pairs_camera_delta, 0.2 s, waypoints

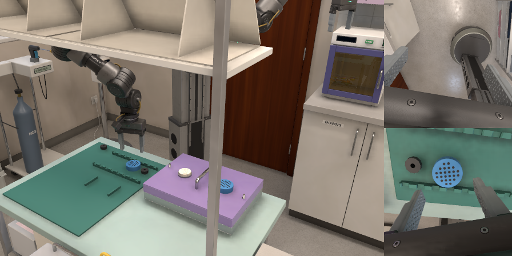R -234 78 1365, -1 90 43, -98 -10 19, 71. L 627 -426 1483, -1 90 43, -83 23 -51, 110. Base. Camera 760, 1 -90 -43

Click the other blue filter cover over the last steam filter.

R: position x=+0 y=+18 z=+7 rotation rx=+0.1 ry=+0.0 rz=+0.0 | L: position x=+1 y=+1 z=-1 | base forward=+0 left=+0 turn_left=+0.0
